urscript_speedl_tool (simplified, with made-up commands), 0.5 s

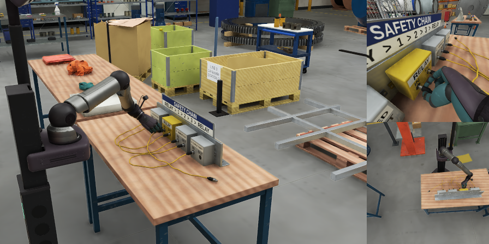R -143 871 2087, 47 79 39, 62 1 -78, 1, tips 15 37 123, 19 62 125, 6 45 63, -10 43 55, -22 42 51. Base. Camera 915, 0 37 93, 100 0 0

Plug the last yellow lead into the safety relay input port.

speedl(in_tool([0.012, 0.000, 0.007, 0.00, 0.00, 0.00]), a=5)
rq_move(255)
set_thumb([-0.004, 0.001, -0.002])
set_index([0.000, 0.000, 0.000])
set_middle([0.000, 0.000, 0.000])
set_ring([0.000, 0.000, 0.000])
set_little([0.000, 0.000, 0.000])
set_base([-0.001, 0.000, 0.000])
